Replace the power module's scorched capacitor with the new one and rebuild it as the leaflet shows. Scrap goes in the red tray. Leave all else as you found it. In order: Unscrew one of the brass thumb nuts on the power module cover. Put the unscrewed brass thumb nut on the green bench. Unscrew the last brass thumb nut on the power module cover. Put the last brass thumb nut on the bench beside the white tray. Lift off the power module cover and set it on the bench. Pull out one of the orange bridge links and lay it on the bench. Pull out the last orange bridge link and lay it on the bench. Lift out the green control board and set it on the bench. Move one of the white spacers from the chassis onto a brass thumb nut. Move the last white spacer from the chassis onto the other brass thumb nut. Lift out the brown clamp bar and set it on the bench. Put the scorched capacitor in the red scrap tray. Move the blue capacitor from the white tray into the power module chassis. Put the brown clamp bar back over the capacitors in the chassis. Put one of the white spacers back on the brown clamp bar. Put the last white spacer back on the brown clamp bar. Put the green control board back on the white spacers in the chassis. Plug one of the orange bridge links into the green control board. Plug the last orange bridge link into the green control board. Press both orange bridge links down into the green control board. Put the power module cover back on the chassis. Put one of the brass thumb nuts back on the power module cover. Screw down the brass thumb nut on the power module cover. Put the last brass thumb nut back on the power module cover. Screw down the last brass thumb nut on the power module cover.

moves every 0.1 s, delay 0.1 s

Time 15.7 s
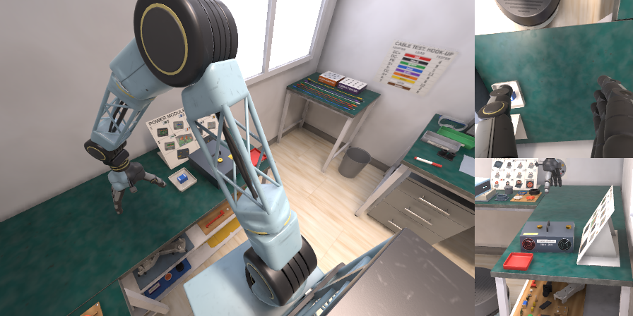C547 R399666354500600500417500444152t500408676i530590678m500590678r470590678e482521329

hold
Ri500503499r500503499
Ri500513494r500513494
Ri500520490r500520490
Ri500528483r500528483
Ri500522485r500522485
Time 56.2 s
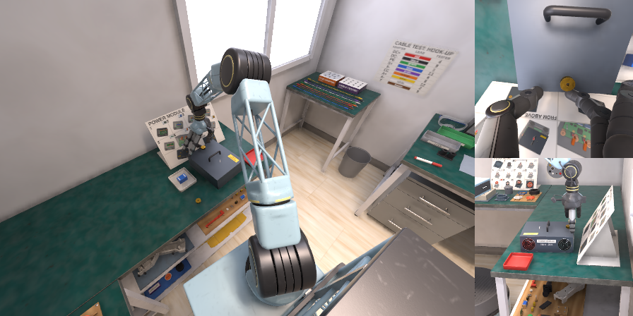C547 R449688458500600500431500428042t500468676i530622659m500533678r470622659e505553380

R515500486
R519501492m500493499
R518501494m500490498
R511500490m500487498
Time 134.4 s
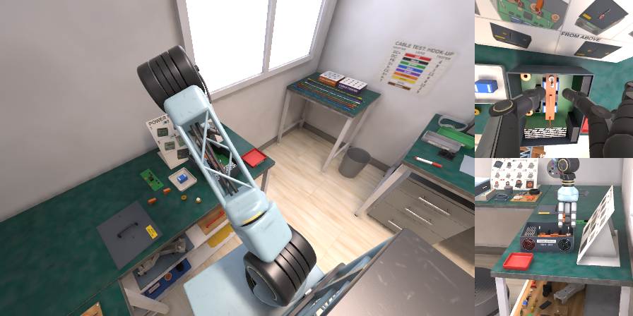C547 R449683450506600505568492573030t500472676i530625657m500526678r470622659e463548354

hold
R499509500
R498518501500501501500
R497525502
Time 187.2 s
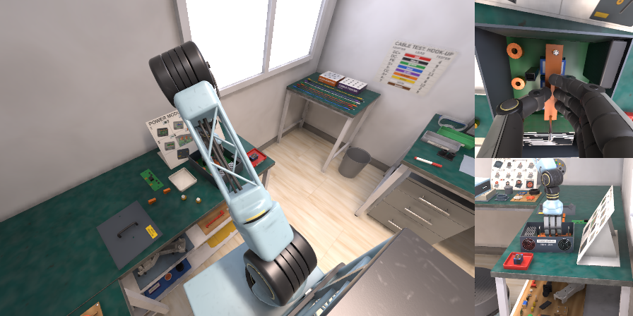C547 R463699438503600504568495573002t500483675i530500673m500509677r470513679e469546357

Rt500497500i500518505m500509501r500505499
Rt500495501i500517504m500509501r500505499
Rt500495501i500510502m500508501
Rt500496501i500503501m500503501
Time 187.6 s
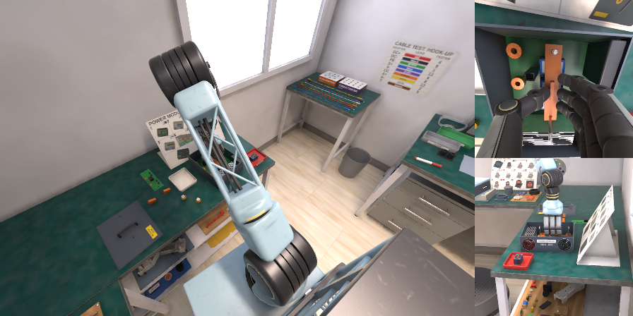C547 R463699438503600504568495573015t500480676i530518678m500518678r470517678e469546357

Rt500498500m500501500
Rt500499500
Rt500501500
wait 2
R500490500
R500480500
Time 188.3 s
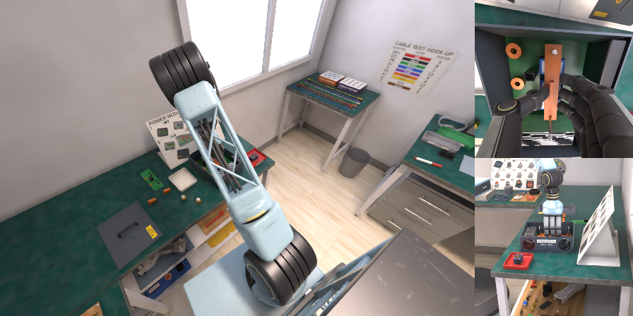C547 R463699438503600504568495573017t500479676i530518678m500519678r470518678e469546357

R500468499
R500463498
R499468498
R498479497500500499500
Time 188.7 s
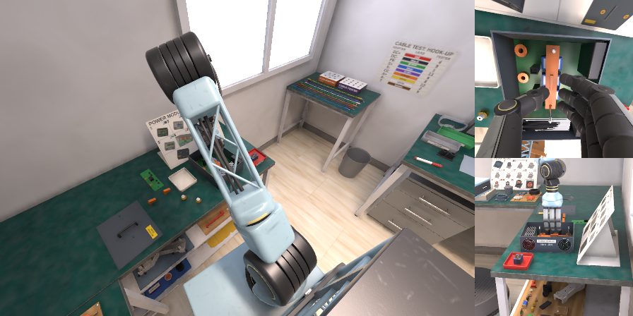C547 R463685438503600504568495573016t500479676i530518678m500519678r470518678e472538349

R499491499
R499497499
hold
hold
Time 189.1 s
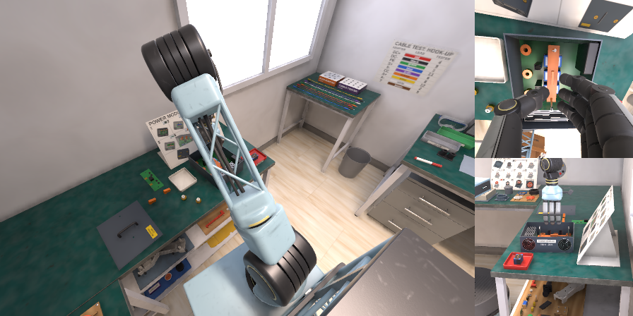C547 R462682437504600504568494573016t500479676i530518678m500519678r470518678e472537348

Ri500501500r500501501
Rt500490504i500516504m500510504r500514504
Rt500466508i500552505m500533507r500548506
Rt500443504i500583492m500556503r500580494
